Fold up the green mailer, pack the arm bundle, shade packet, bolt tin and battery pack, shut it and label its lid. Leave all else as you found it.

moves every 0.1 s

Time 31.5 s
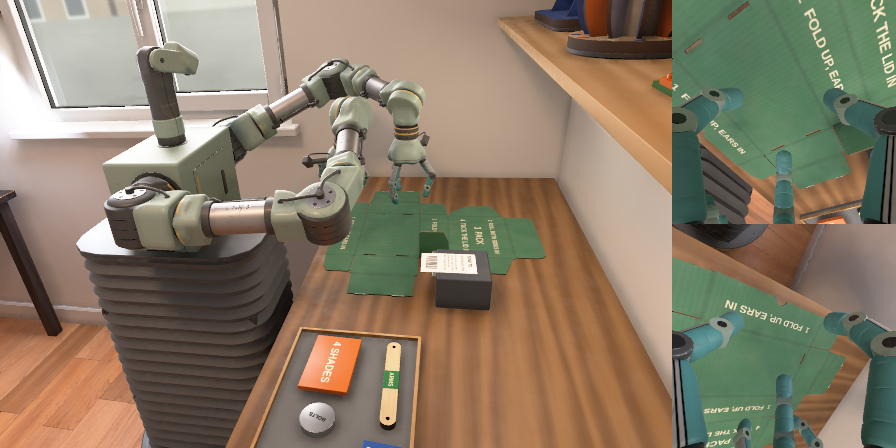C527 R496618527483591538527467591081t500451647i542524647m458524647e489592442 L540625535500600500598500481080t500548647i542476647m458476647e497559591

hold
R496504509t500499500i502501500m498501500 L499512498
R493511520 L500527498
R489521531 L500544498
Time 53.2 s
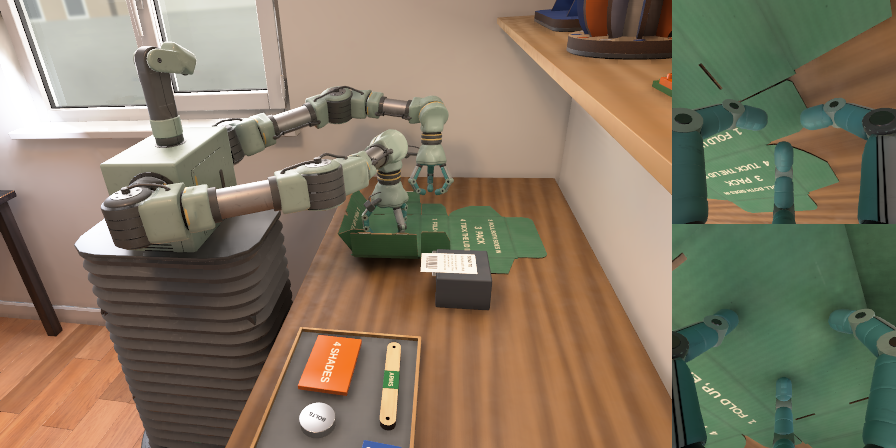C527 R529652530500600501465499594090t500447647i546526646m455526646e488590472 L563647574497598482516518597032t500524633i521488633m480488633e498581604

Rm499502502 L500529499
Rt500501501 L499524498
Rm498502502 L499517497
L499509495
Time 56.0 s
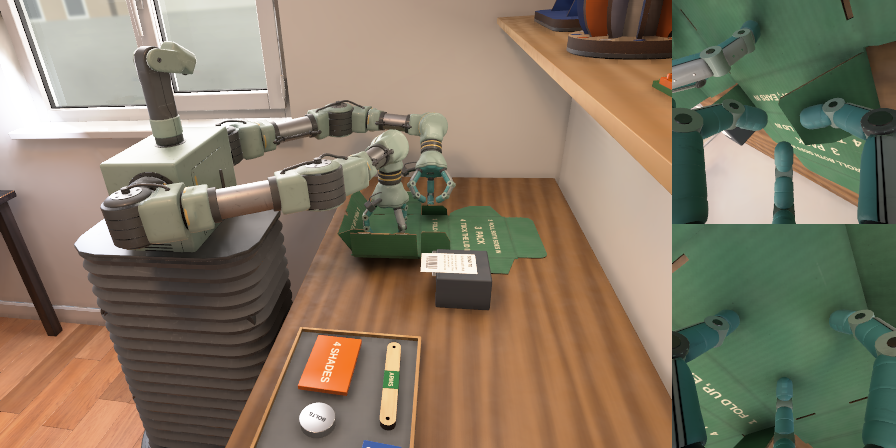C527 R529652530500600501465499594090t500448646i546527646m455527646e488590472 L558641545488571431512570570032t500525634i521488633m480488633e498593606

Rt500500501 L497519483492500502500t500502500
Rm495502501 L497518487t500501499
L498515491498500500500
L499509495t500500499
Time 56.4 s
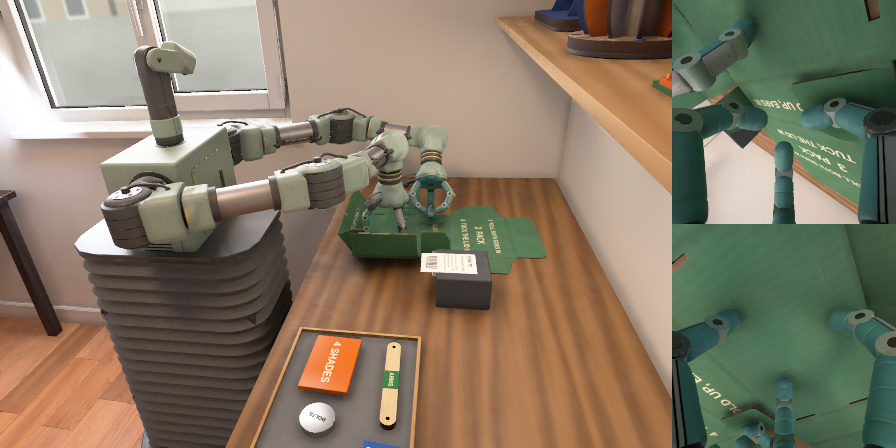C527 R529652530500600500465500594090t500447647i546526646m454526646e488590472 L558646541488567427512574566032t500524632i521488633m480488633e498598605

hold
Ri503504502m495502501 L499506497
hold
Rt500500499i504504502
Rm494502502 L499503497
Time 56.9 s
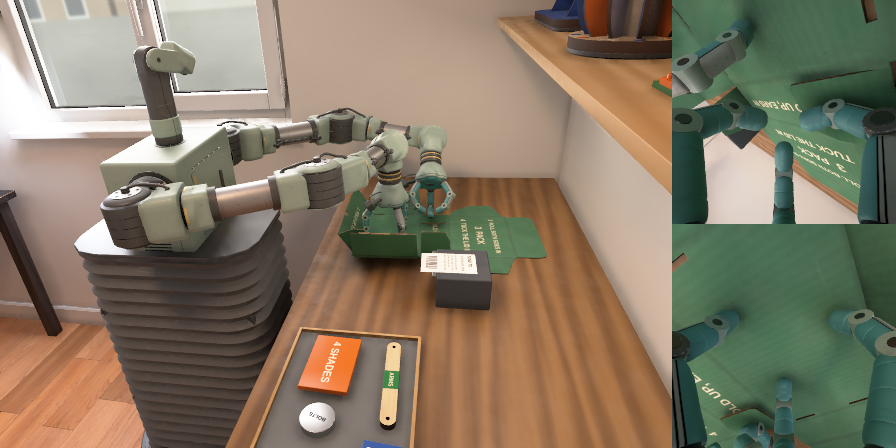C527 R528652530500600501465499594090t500447646i545526646m454526646e488590472 L558646541489568428512573567031t500523632i521488633m480488633e498598605

R498518499 L502494500499501499500t500503502
R499519499m494503502 L506484504500501497500
R498520499t500501501 L513475510502500493500t500502502
Rt500500501 L519472515504499491500t500500501
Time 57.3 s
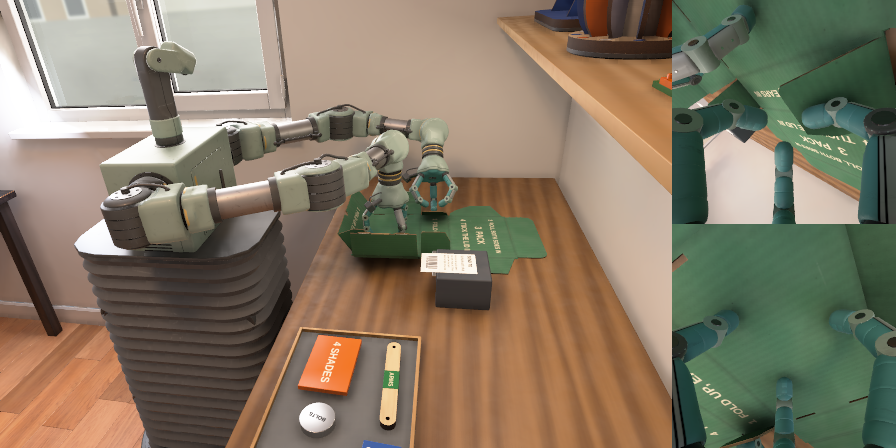C527 R529652530500600502465498594090t500447646i546527646m455527647e488591472 L561641543492570429516571568033t500526634i521488633m480488633e498595605

Ri504504502 L525477514507499488500t500499500
Rt500500501 L529485511509499486500t500498499
L529497506512498484500
L527509502513497484500
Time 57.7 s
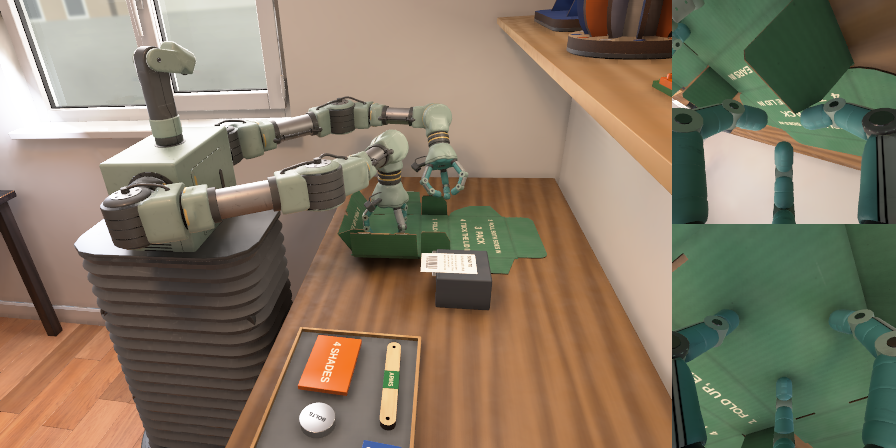C527 R529652530500600501465499594090t500447647i546526646m455526647e488590472 L571637548506578438526559577032t500524633i521488633m480488633e500590602

L519517500512496484500
Ri505504502m493503501 L511521499511496484500
L500520500507496487500
L493515500504498491500
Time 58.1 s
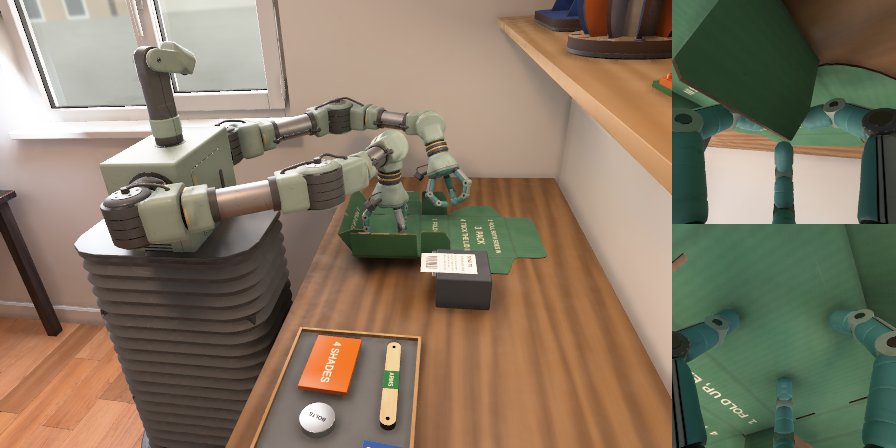C527 R529652530500600501465499594090t500447647i546526646m455526647e488590472 L575644548523583449531543585032t500524633i521488633m480488633e498590606

L489508501
L489502501
L490496501
L490492501500500500500
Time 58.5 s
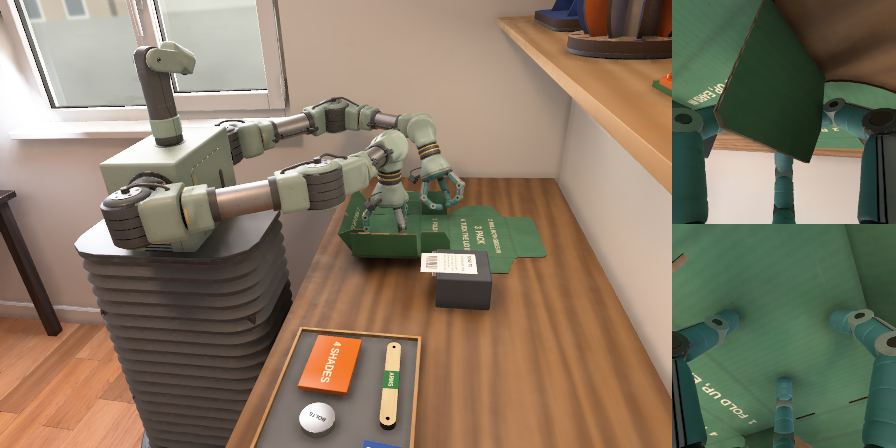C527 R529652530500600501465499594090t500447647i546526646m455526647e488590472 L571644549525583450532542585032t500524633i521488633m480488633e495591611

Ri505505502m493503500 L489488502
Rm492503500 L486486502t500499499
L483485503
L479484503
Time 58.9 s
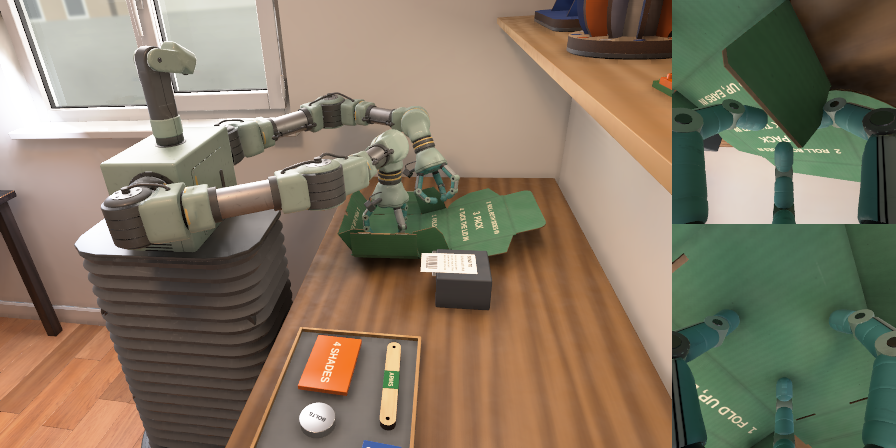C527 R529652530500600501465499594090t500447647i546527646m454527646e488590472 L567639549526582450533541585032t500525633i521488633m480488633e492588614

L476486504
L473487505
Ri506504502 L471491506500499501500t500499499
Rm492502501 L469494506499499500500
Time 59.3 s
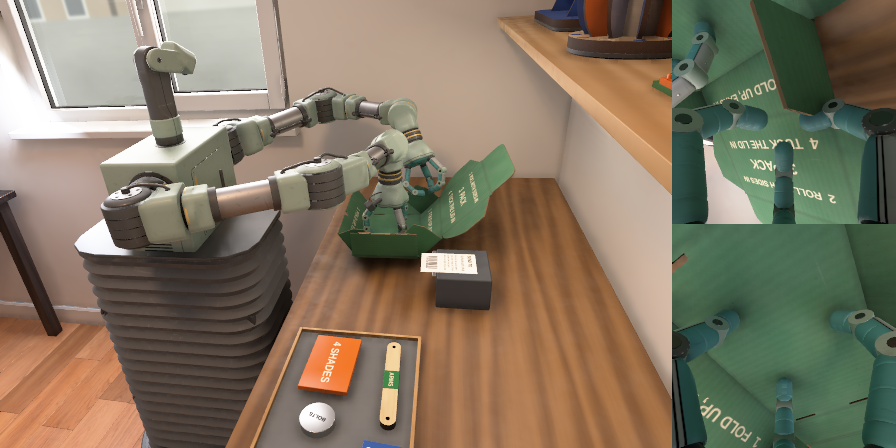C527 R529652530500600501465499594090t500447647i546527646m454527646e488590472 L558634551526582450533541585031t500523632i521488633m480488633e487585621

L469498506499499499500
Rt500499500 L469501506499499499500t500500501e479498521
Rt500499501 L471504505499499499500t500501501e481499518
L474507504t500501502e483503516
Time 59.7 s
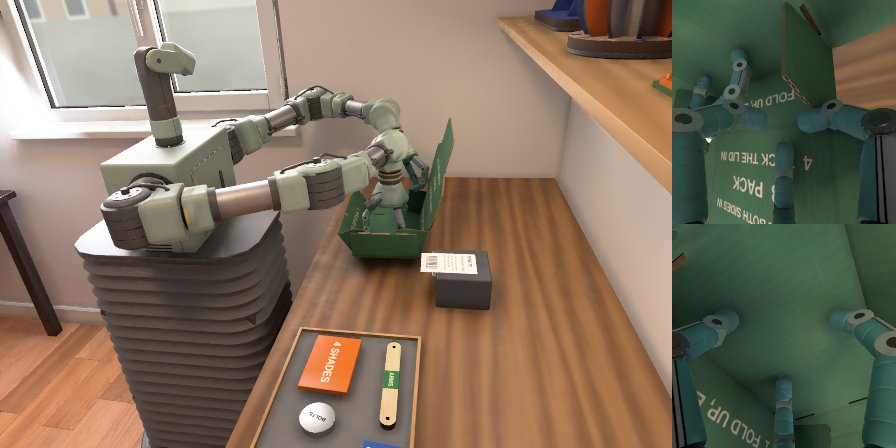C527 R528652530500600501465499594090t500447647i545526646m454526646e488591472 L547633553529581449534541585030t500522631i521488633m480488633e479585628

L479509503499500500500t500502502
Rm492503502 L485509502
Ri507505502 L491508501t500503502
R499519499 L495507501500500501500
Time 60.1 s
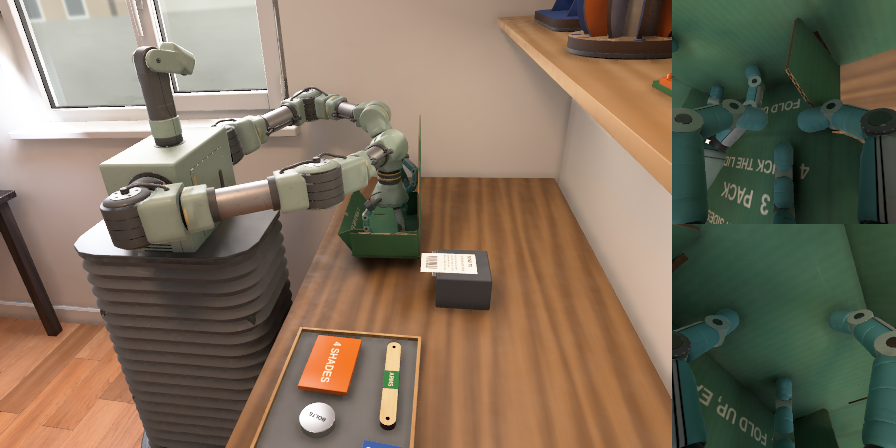C527 R528652530500600501465499594089t500447647i545526647m454526647e488590472 L543635553530580449535540585030t500522632i521488633m480488633e475586632

R499515499 Lt500504502
R499509499
R498499499t500499500 Lt500505503
R498489499i508505501m491503500
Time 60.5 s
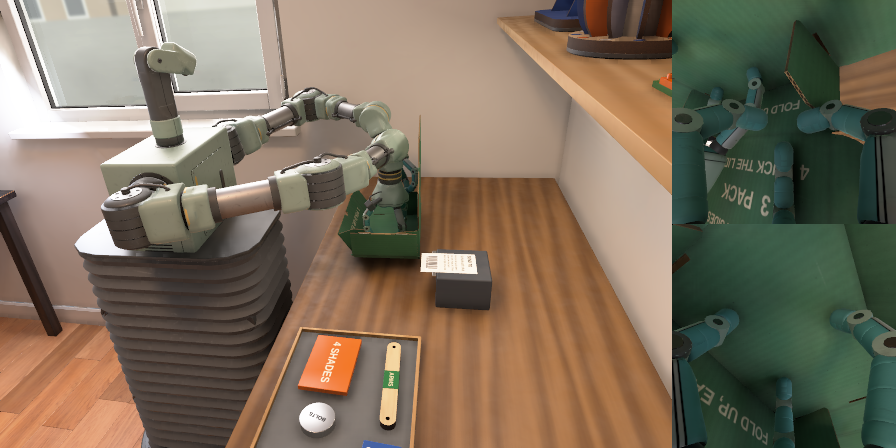C527 R529651530500600501465499594095t500446647i549529648m451528648e488590472 L543635553530581449535540585030t500521631i521488633m480488633e474586632

R498487500t500502499i497498499m503498499 Lt500506504
Rt500512499i480488497m521489497 Lt500507505
Rt500523496i465479491m535481492 Lt500508505
R499497499t500497500i503501500m499501500 Lt500509505
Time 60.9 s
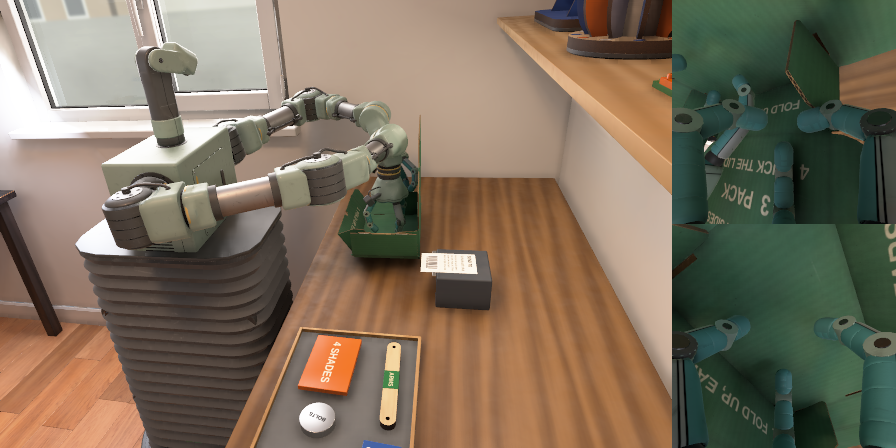C527 R528649530500600500465500594052t500462645i528516644m472516644e488588472 L542635553530581449535540585030t500522631i521488633m480488633e474586632

Rt500494500i509505501m492505501
Rt500485502i519511503m482511503 Lt500509505
Rt500494500i509505500m491506500 Lt500509505
Rt500496500
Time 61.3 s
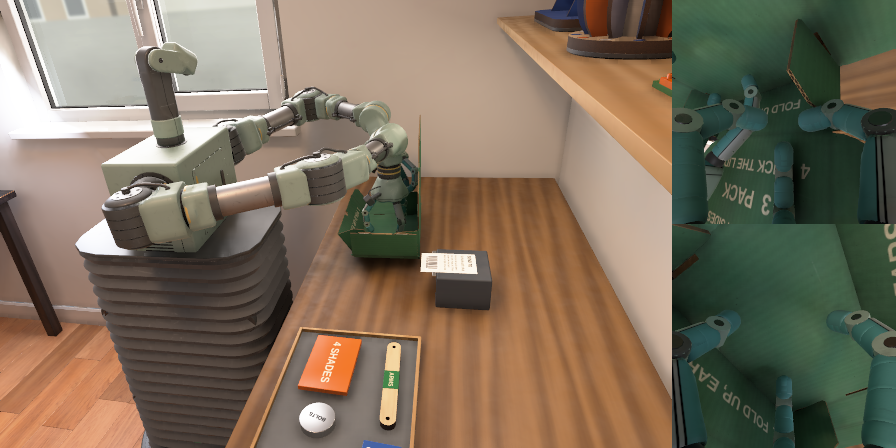C527 R528648530500600500465500594087t500448647i545526647m456526647e488587472 L542635553530581449535540585031t500523632i521488633m480488633e474586632

Lt500509505
Rt500501500i499500500m501500500 Lt500509505
R499490499t500502500i498499500m502499500 Lt500510505
R499476499t500510500i488493499m513493499
R498459497t500504500i497498500m503498500
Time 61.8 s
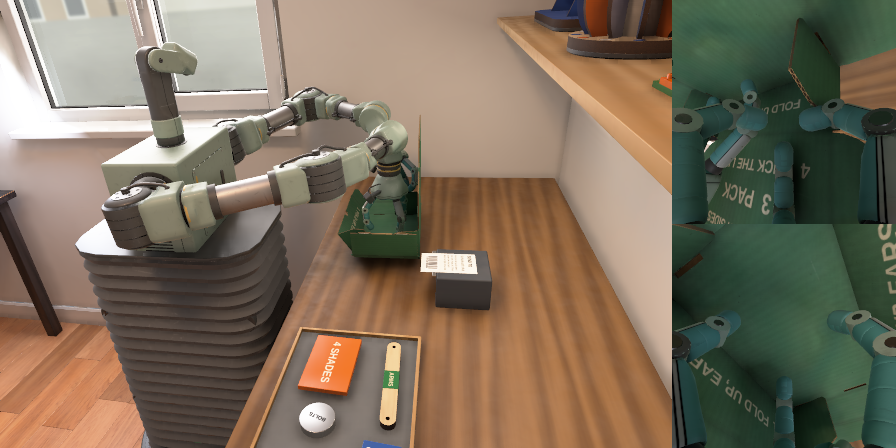C527 R528645530500600500465500594083t500450647i543525647m458525647e488585472 L542635553530581450535540585031t500523632i521488633m480488633e474586632

R496446494t500510499i489493498m511493498
R494438490501500500500t500498500i503502500m497502500
R492435485503500499500i503502500
R489436479505500499500e495466471 Lt500510505
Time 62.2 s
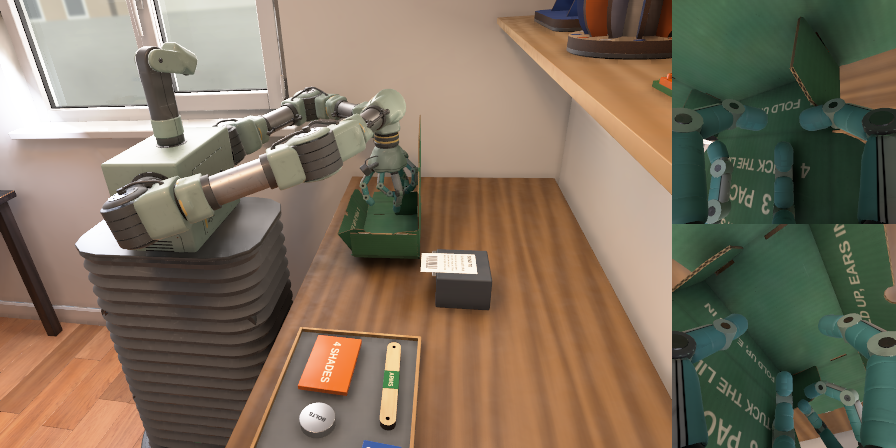C527 R527624527501600501466499594075t500454646i539523646m462523646e486572469 L542635553531581450535540585032t500524632i521488633m480488633e474586632

R486439473507500498500
R483446465508500498500
R479453457509500497500
R476464450509500497500
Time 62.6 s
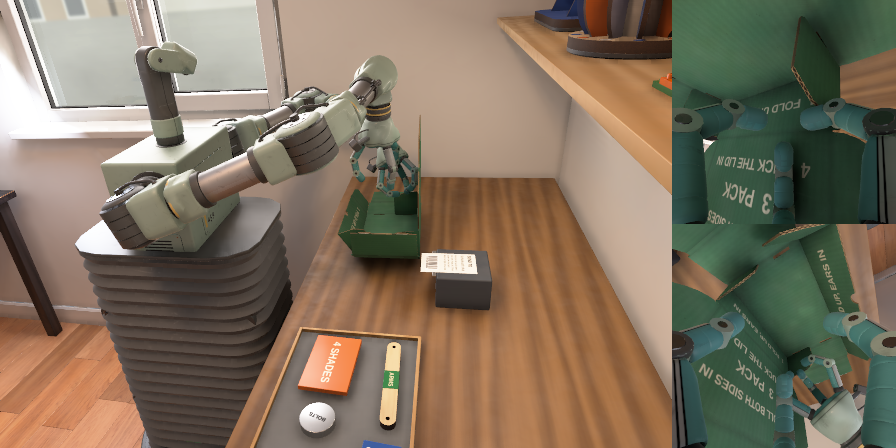C527 R522604515504599511465491593079t500452647i541524646m459524646e484562450 L542635553531581450535540585032t500524633i521488633m480488633e474586632

R474475444509500497500
R473490441509500498500
R473504439509500498500
R474517441509500498500 Lt500509505
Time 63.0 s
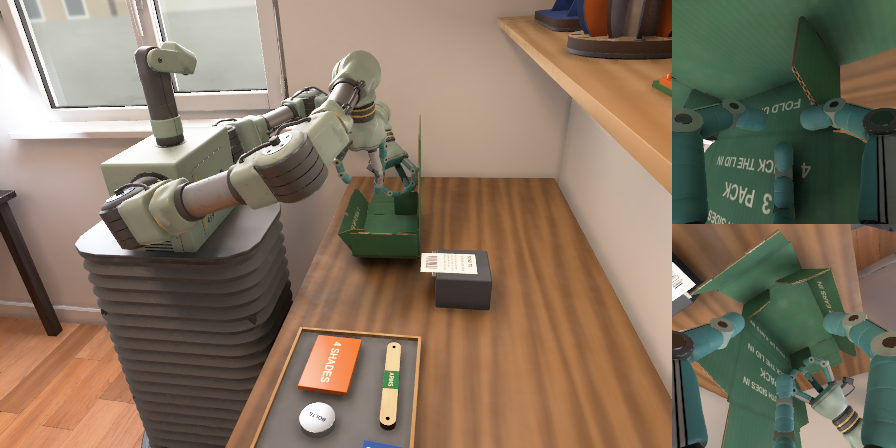C527 R513599495508597522465482592080t500452647i541524646m459524646e479564422 L542635553531581450535540585032t500524633i521488633m480488633e474586632

R476527443509500498500
R479536448509500498500e473549438
R481542451509500497500
R484545458508500497500 Lt500508504
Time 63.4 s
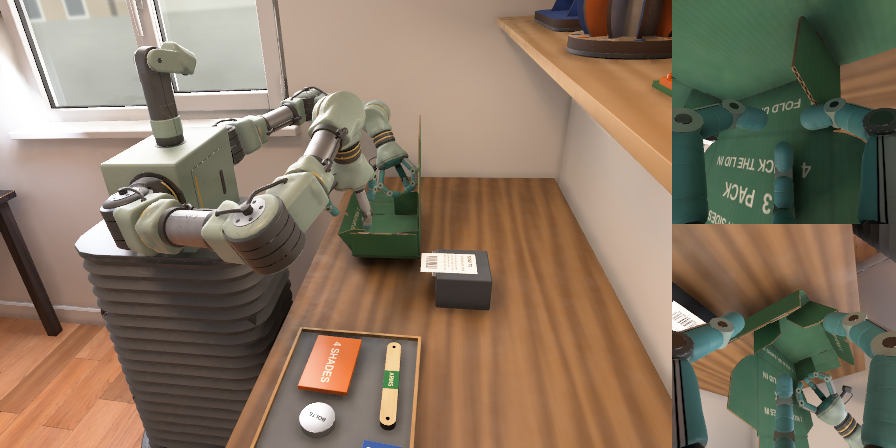C527 R505611475511594534464472589080t500452647i541524646m459524646e469581397 L542635553531581450535540585032t500525633i521488633m480488633e474586632

R487544464508500497500
R491547477508499497500
R495551491508499498500
R497544508509500498500
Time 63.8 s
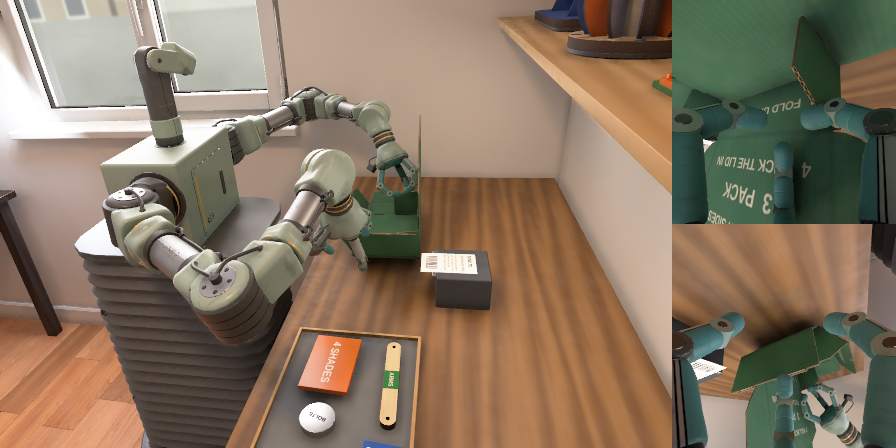C527 R502628466514589543462464586080t500452647i541524646m459524646e458598385 L542635553531581450535540585032t500525633i521488633m480488633e474586632

R498529522509500497500 Lt500507504
R498512531510500496500
R498500536511500495500
R497496538512501494500
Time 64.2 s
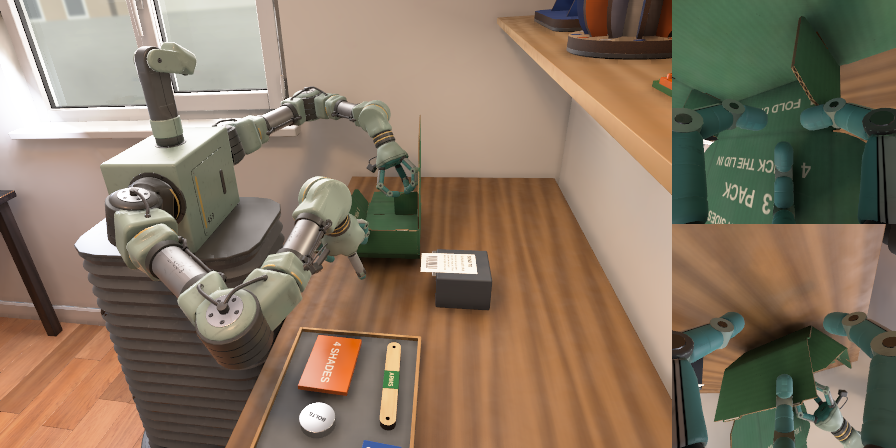C527 R501635475518582554461455581080t500452647i541524646m459524646e458609386 L542635553531581450535540585032t500524633i521488633m480488633e474586632

R498497539511501493500
R498502539509502492500
R499506539507502491500 Lt500507504
R500509537503503491500m499500501
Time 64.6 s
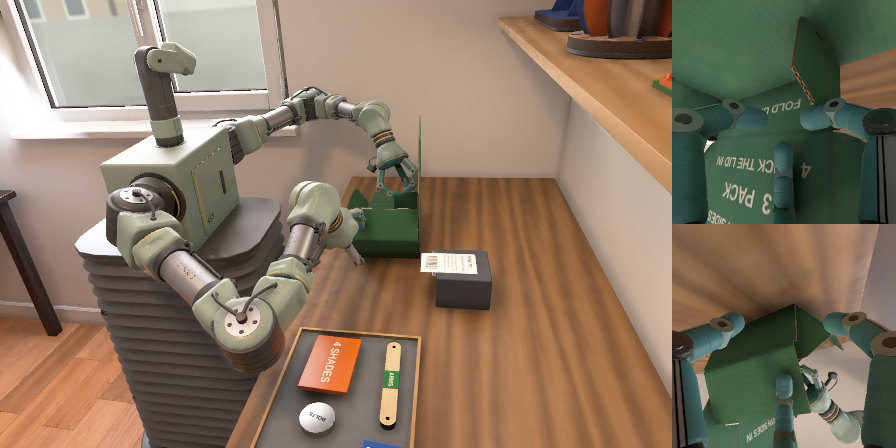C527 R501635490526573563458450576080t500452647i541524646m459524646e462617392 L542635553531581450535540585032t500524633i521488633m480488633e474586632

R501510535500503492500
R502508531498503493500
R502506526497502495500
R503504521498501496500
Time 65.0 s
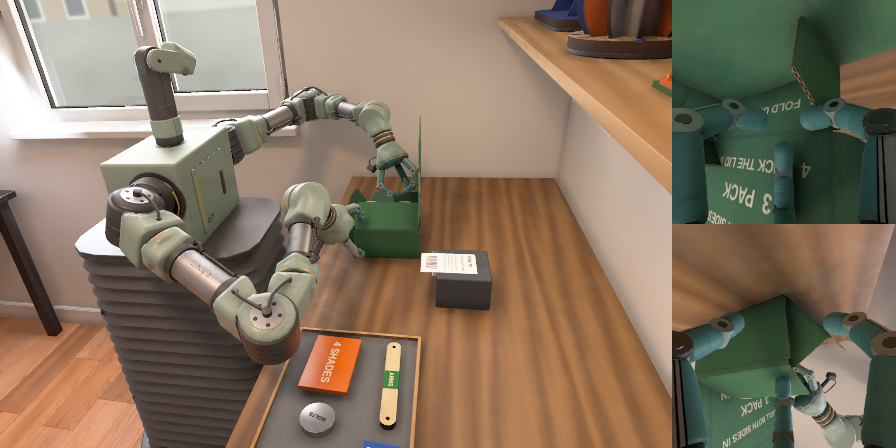C527 R502638501535570562456454577082t500452647i541524646m455524647e468621400 L542635553531581450535540585032t500524633i521488633m480488633e474586632

R503503518498501496500m504500500 Lt500506504
R502503513499501497500
R501502508m504501500
hold
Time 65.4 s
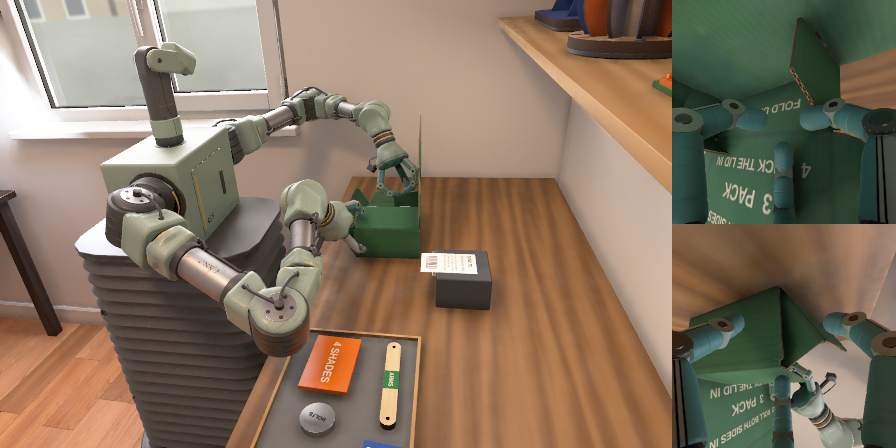C527 R503638506540568561455456578081t500452647i541524646m456523646e471621405 L542635553531581450535539585032t500524633i521488633m480488633e474586632

Rm504501500
Rm505502500
Rt500501500i499499500m504502500 Lt500507504
R504500501498500501500t500505499i496497499m501501500
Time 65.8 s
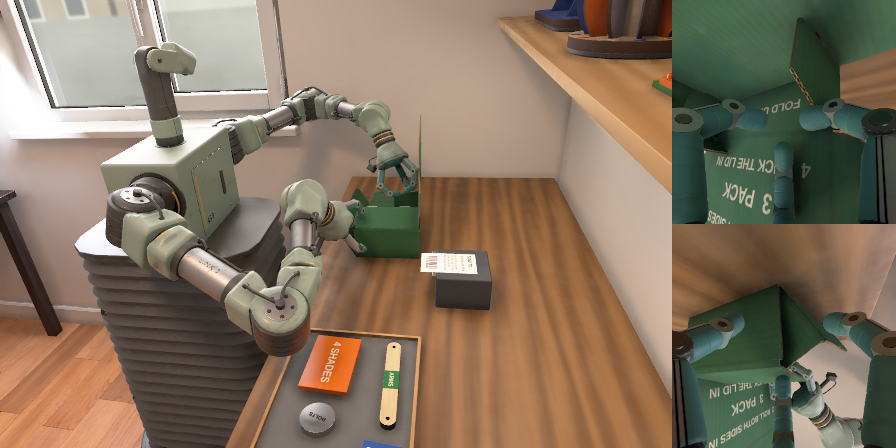C527 R503638506540568561455456578081t500452647i541524646m457524646e471621405 L542635553531581450535540585032t500524633i521488633m480488633e474586632

R511498502497500501500
R519495505496501500500t500505498i496498498
R524491508495502498500t500503500i493497498m505496500e515482514
R521492510492503499500t500505500i490495497m509494499e519476518
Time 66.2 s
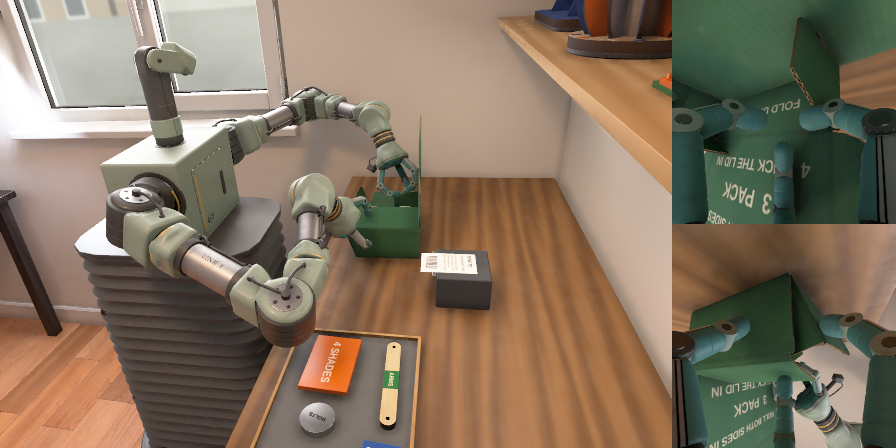C527 R508637508541570558456459580073t500458645i538521645m458525646e474618408 L542635553531581450535540585032t500524633i521488633m480488633e474586632

R515495510488504503500t500505500i490495497m510494499e523467526
R509500509484505507500t500506498i490495496m509494499
R505502507482506509500t500503499i495498497m504497500
R503503506482506510500m501498501
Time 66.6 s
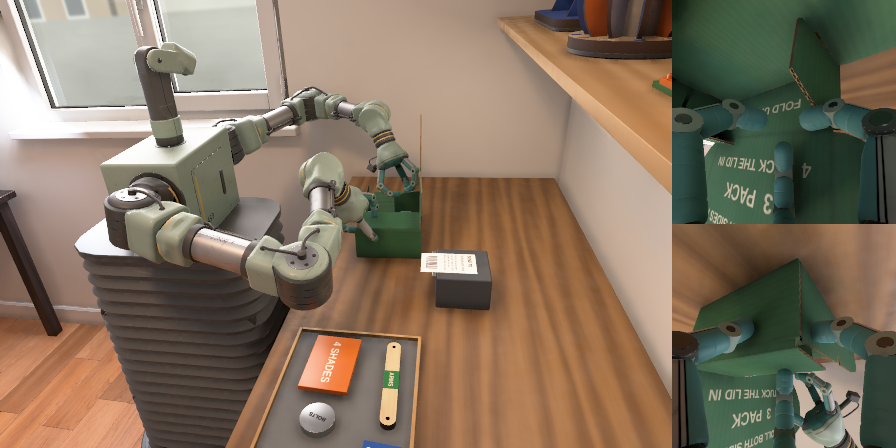C527 R512636510539581543463472588057t500461645i530516641m468519645e482606418 L542635553531581450535539585032t500524633i521488633m480488633e474586632

R502504506482506509500i499500500m499499501
R502505506482507508500 Lt500508504
R502505506481507508500
R501506505480507509500
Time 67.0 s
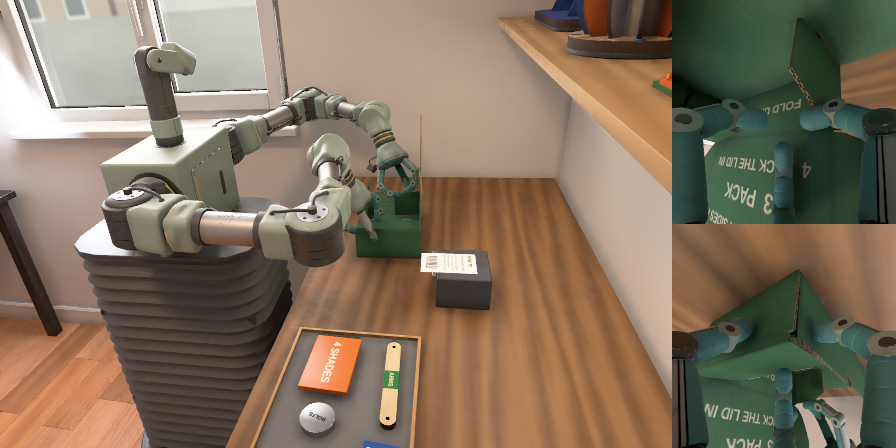C527 R513638512533592520472489595059t500460645i531517641m467519646e487594431 L542635553531581450535540585032t500524633i521488633m480488633e474586632

R501506505481507509500
R501505504485506507500i498499500 Lt500507504
hold
R500502500
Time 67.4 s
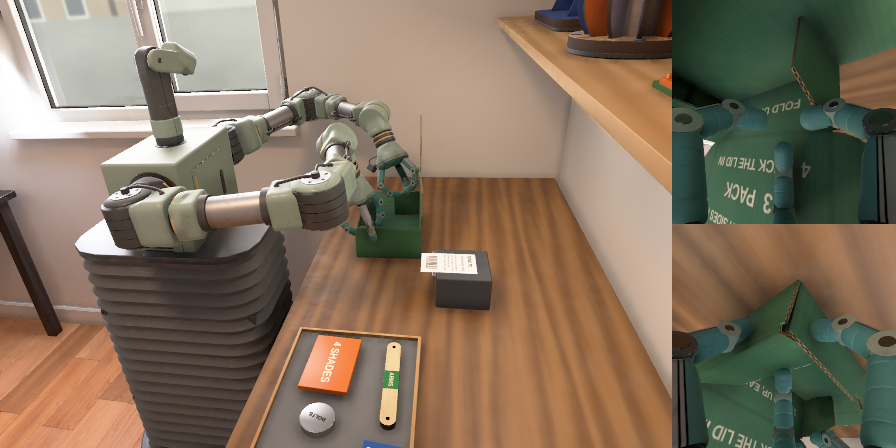C527 R513639513526596500479506598060t500460645i532516641m467518646e489586443 L542635554531581450535540585032t500524633i521488633m480488633e474586632

hold
Rt500505499m501500500
Ri498499500
hold
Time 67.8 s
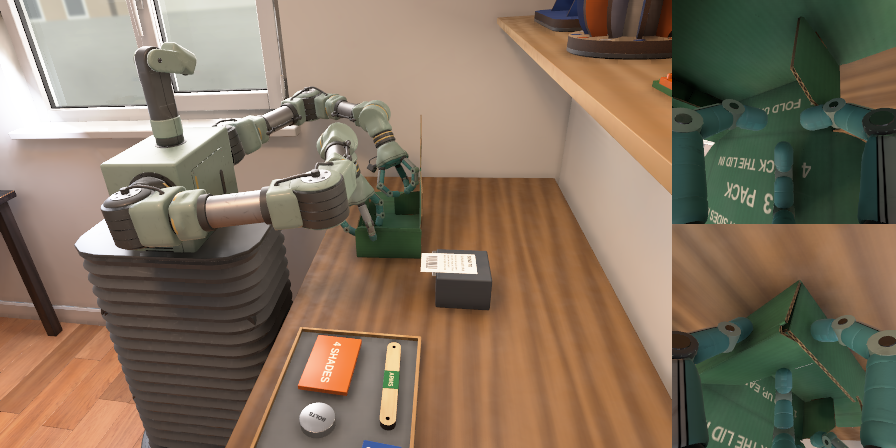C527 R513639512526596499480506598059t500460645i532516641m467519646e489585443 L542635553531581450535539585032t500524633i521488633m480488633e474586632

R500505499498500501500
R500512499497500501500
R499517498496500502500m501499500
R498519497498500502500
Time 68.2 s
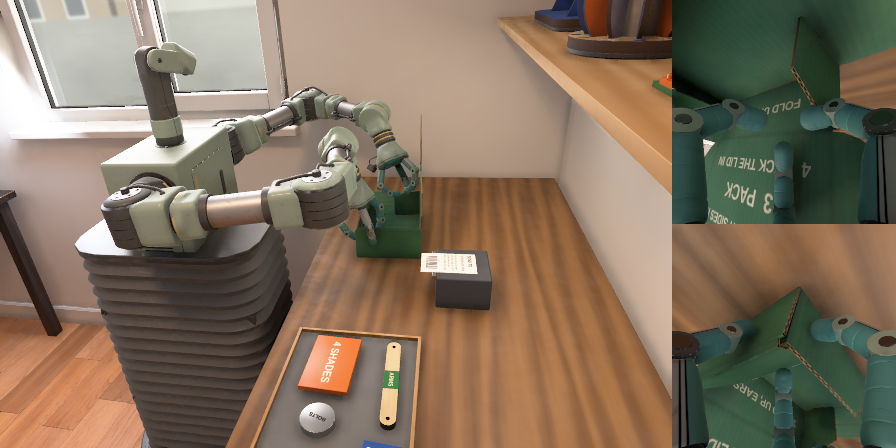C527 R513643512525597496480509597058t500463645i532516641m467518646e489586445 L542634554531581450535540585032t500524633i521488633m480488633e474586632

R498518496i496498499m503499499
R497517496500500502500t500503498m504498499 Lt500506504
R497514496i494499498
R497511496500500502500i495499498
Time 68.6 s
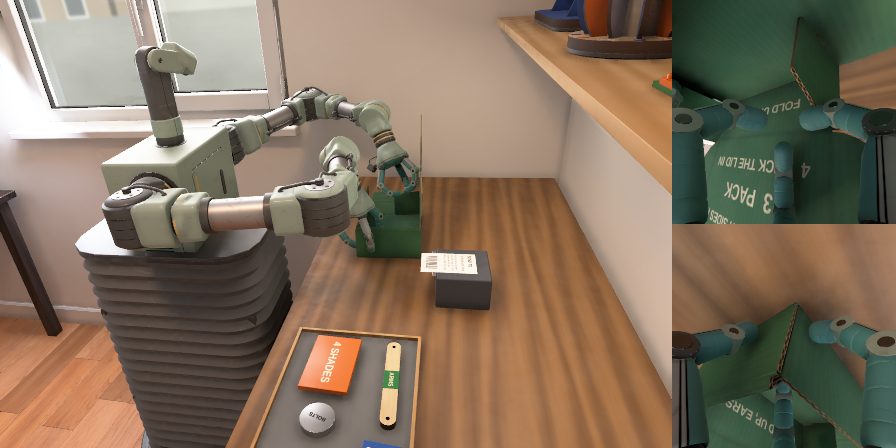C527 R512649511523597496479509597053t500466643i529516640m469517645e489590444 L543635554531581450535539585032t500524633i521488633m480488633e474586632

R498507496i495499498m503499500
Rt500501498i495498497m505498499
R499502498t500502498i495497497m506497498
Rt500503498i495497497m507497498 Lt500507504
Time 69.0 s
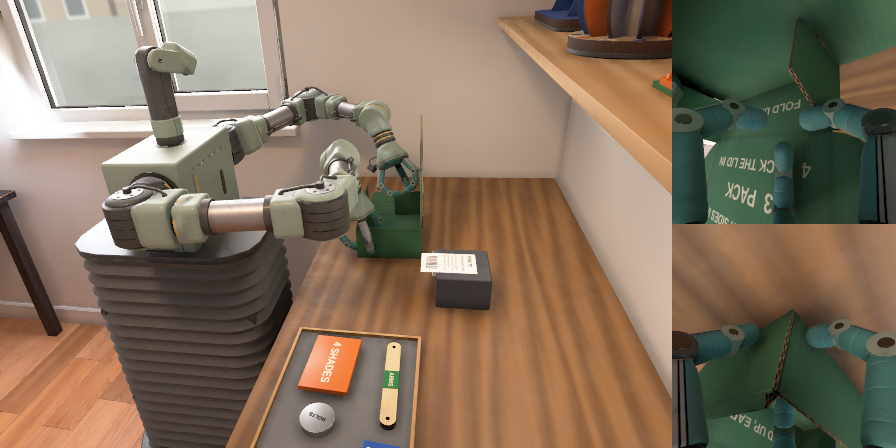C527 R512650511522597496479509597048t500468641i526515638m471517644e489592444 L542635554531581450535540585031t500523633i521488633m480488633e474586632

Rt500504498i494496497m507496497
Rt500504497i494496496m507496496
Rt500504497i494497496m507495496
Rt500504497i493497496m507496496
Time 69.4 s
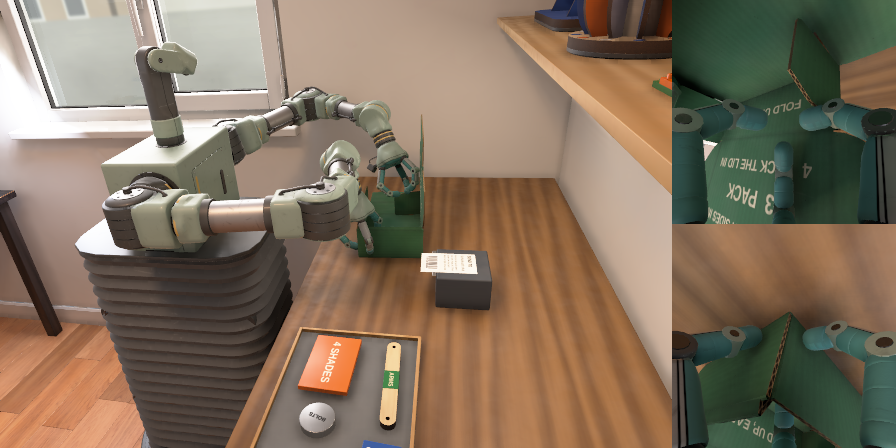C527 R511651511522597496479509597042t500470639i524513636m474515642e489592443 L543635554531581450535540585031t500524633i521488633m480488633e474586632

Rt500507493i491496491m509494491 L499499499500500500500t500508504
Rt500507493i491495491m510494491
Rt500507493i491495492 Lt500507503
Rt500507495m508494493 L499501499t500504501
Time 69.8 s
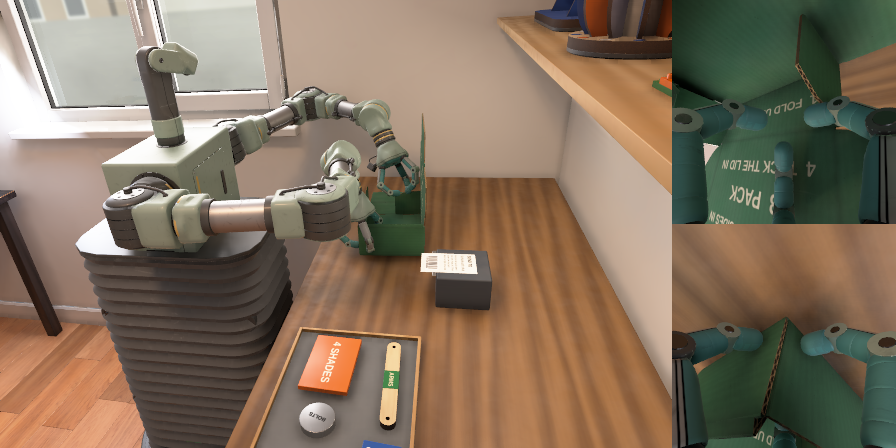C527 R512651510522597496479509597037t500471634i521512631m478514637e489592443 L543634554531581450535539585035t500528635i521488633m480488633e474585632

Rt500510493i488492494m510493488 Lt500502501
Rt500513492i487492494m511492487 Lt500501501
Rt500513493i488492495m510492489 Lt500500501
Rt500509496i494495498m505493493 L498506499499500502500t500499500
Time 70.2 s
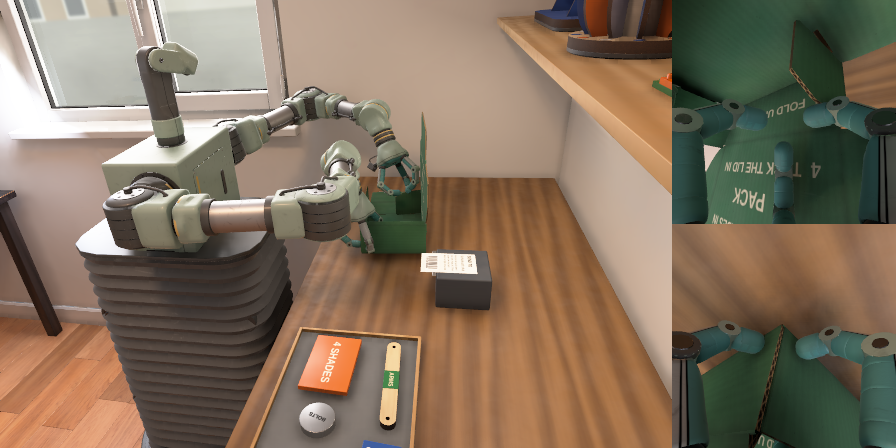C527 R511651510522598495479509597032t500473632i517510629m478515634e489592443 L543634554531581450535539585034t500527634i521488633m480488633e474585632

R499498501501500499500t500505498i500499500m501495496 L496512499498500503500
Rt500503499i501500501m500496497 L496514499498500504500t500500501
Rt500502499i502501502m498496498 Lt500502502
Ri502501501m499496498
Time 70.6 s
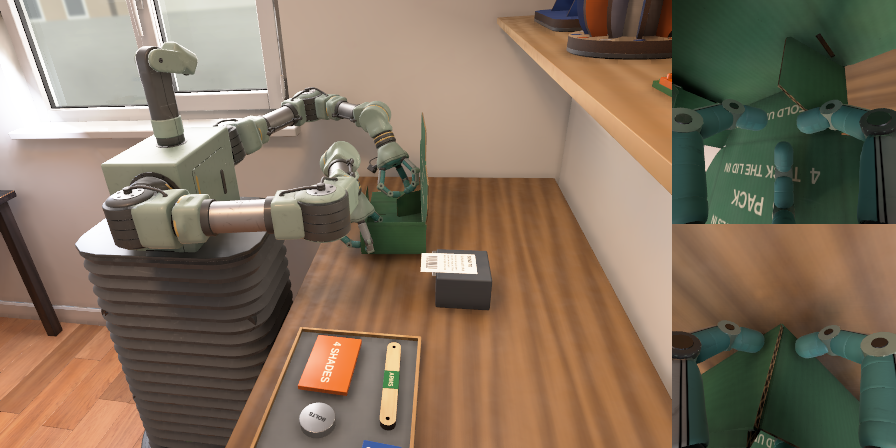C527 R511651511522597496479509597035t500472633i518510631m476516634e489592443 L543635554530581449535540585030t500521630i521488633m480488633e474586632

Rt500502499i502502501m499497498
Rt500502499i502502501 Lt500507505
Rm499497499 L496508499
Rt500502499i502501501 Lt500508506
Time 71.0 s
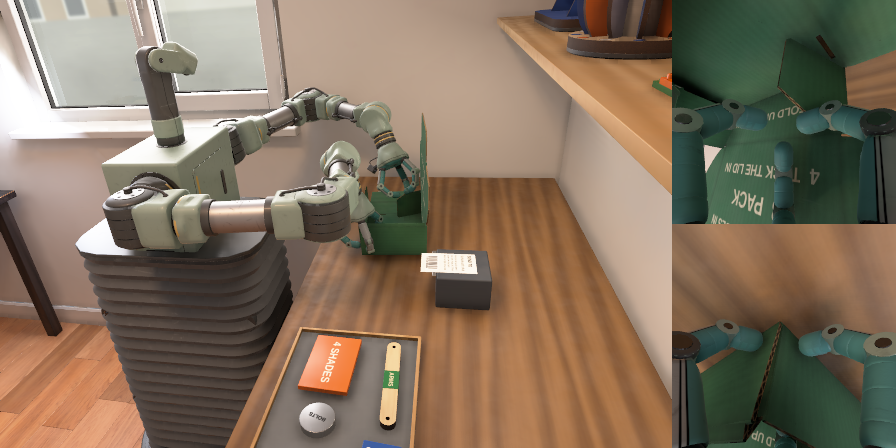C527 R511651511522597496479508597039t500471634i520512632m475518634e489592443 L543635554530581449535540585030t500521630i521488633m480488633e474586632

Lt500509506
R499495499t500502498m499496498 L497508499t500510507
hold
Lt500511507
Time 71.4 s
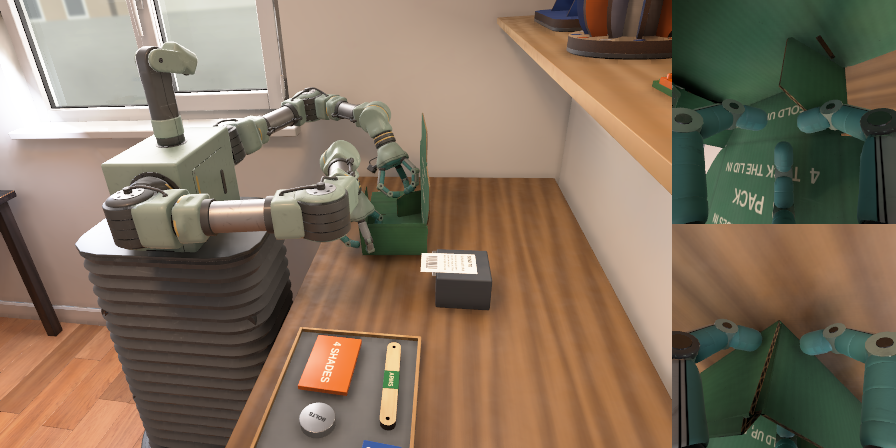C527 R511650511522597496479509597042t500470633i521512632m473520634e489592443 L542635554530581449535540585030t500521631i521488633m480488633e474586633

Rt500502499 Lt500511507
R499497499m501495498 Lt500512507
hold
Rt500503499m502494498 Lt500512507
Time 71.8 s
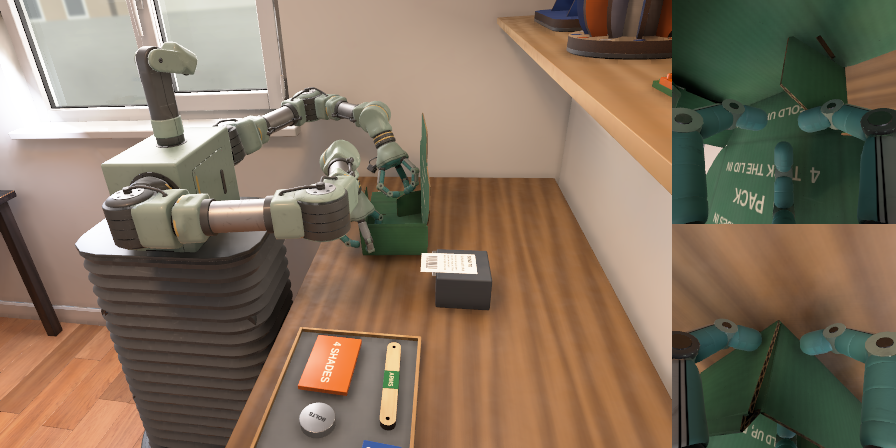C527 R511650511522597496479509597043t500470633i521512632m473520635e489592443 L542635554530581449535540585031t500522631i521488633m480488633e474586633

R498499498t500508496i493496496m509489494 Lt500512507
R496501497t500514494i485492491m517484489 Lt500513507
R495502496t500519489i479488484m525479481
R495501497t500517491i484491487
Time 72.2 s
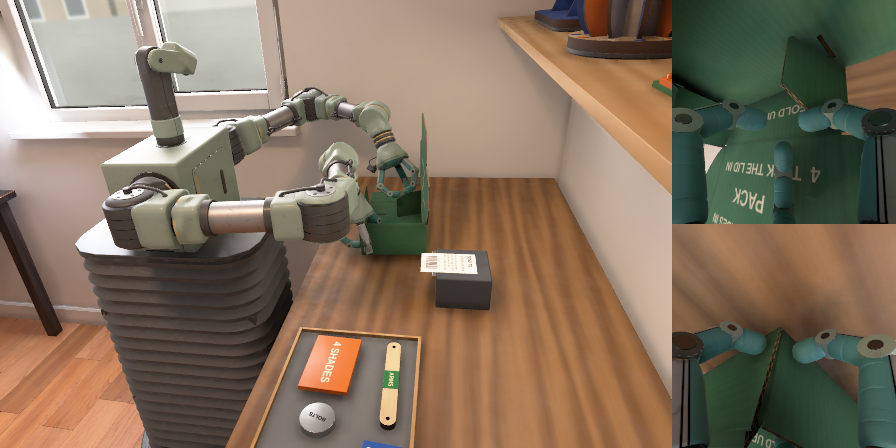C527 R510652510522597496479509597029t500475631i512509627m478516634e489592443 L542635554530581449535540585031t500523632i521488633m480488633e474586633

R496499497t500518491i485489488m523481481 Lt500514508
R496499498i486491490m517485486
R496498498m516486487
R496499498t500515491
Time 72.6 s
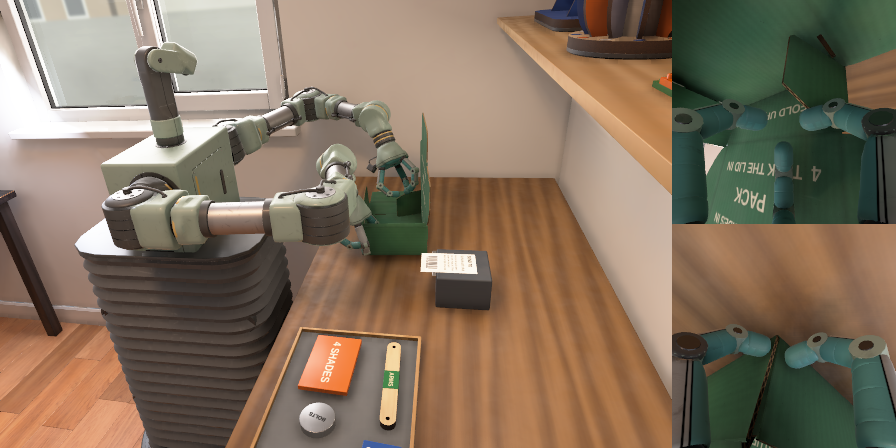C527 R509652509522597496479509597019t500479631i508505625m482513633e489593442 L542635554530581449535540585032t500524632i521488633m480488633e474586632

R496498497
R496498497
R496498497t500512492m516486486
R496498497t500511493
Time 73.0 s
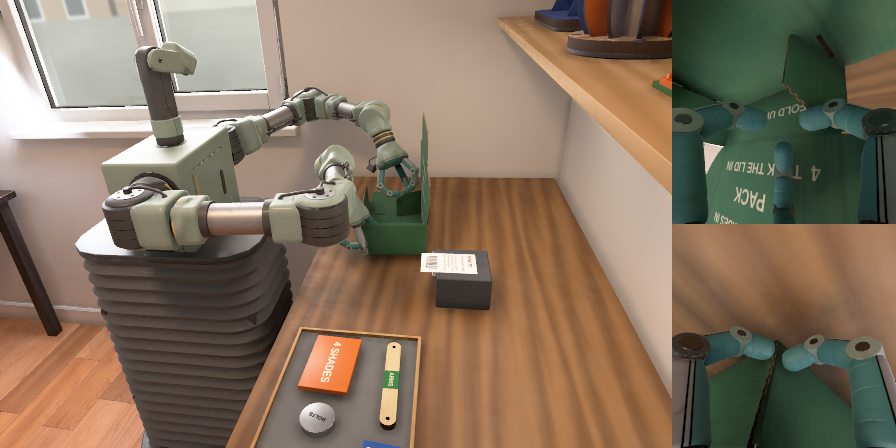C527 R508652508522597496479509597015t500482630i505504623m482511633e489593441 L542635554530581449535540585032t500524632i521488633m480488633e474586633

Rt500510494i492494492
Lt500514507
hold
Rt500509495m516488487
